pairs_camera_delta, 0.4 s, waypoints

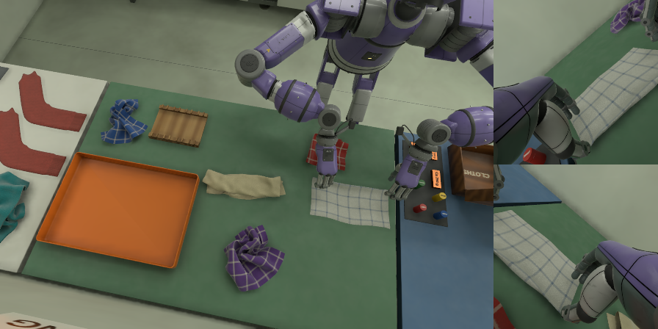R 267 40 967, -2 49 87, 1 87 -49, 46, tips 15 17 125, 21 77 126, 4 78 125, -13 78 122. L 496 74 957, -6 48 88, 37 -80 47, 46, tips 15 -16 124, 21 -77 125, 4 -77 125, -13 -78 121. Base. Camera 971, 2 -38 -93

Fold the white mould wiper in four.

R: position x=+14 y=+36 z=-43 rotation rx=+5.5 ry=-12.0 rz=-25.0 grip=+1 thumb thumb_x=+0 thumb_y=+0 thumb_z=+0 index index_x=+0 index_y=+0 index_z=+0 middle middle_x=+0 middle_y=+0 middle_z=+0 ring ring_x=+0 ring_y=+0 ring_z=+0 | L: position x=-22 y=-3 z=-28 rotation rx=+3.7 ry=+13.4 rz=+25.2 grip=-1 thumb thumb_x=+0 thumb_y=+0 thumb_z=+0 index index_x=+0 index_y=+0 index_z=+0 middle middle_x=+0 middle_y=+0 middle_z=+0 ring ring_x=+0 ring_y=+0 ring_z=+0 | base forward=+0 left=+0 turn_left=+0.0
